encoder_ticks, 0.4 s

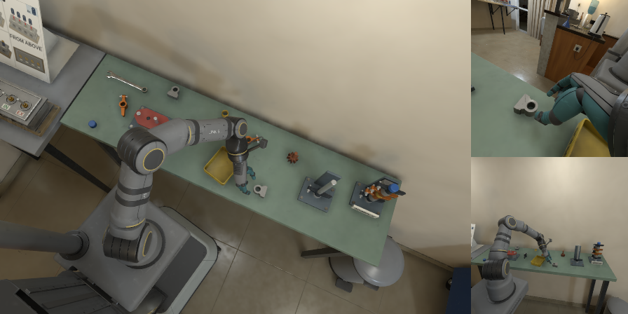R joints -24 40 -36 99 -17 72 172, 410 -168 52, 14 -48 -87, -96 -28 0, 25, tips 13 14 104, 12 66 105, 6 37 62. Torso joints 532. Base. Camera 138 -218 1084, 29 13 -95, 58 -81 6
1777,2508,1634,3178,1852,2869,4009,25,13,14,104,12,66,105,6,37,62,532,0,0,2048

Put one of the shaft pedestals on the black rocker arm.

1786,2607,1576,3134,1920,2813,3943,20,13,18,104,12,61,105,6,37,62,532,0,0,2048
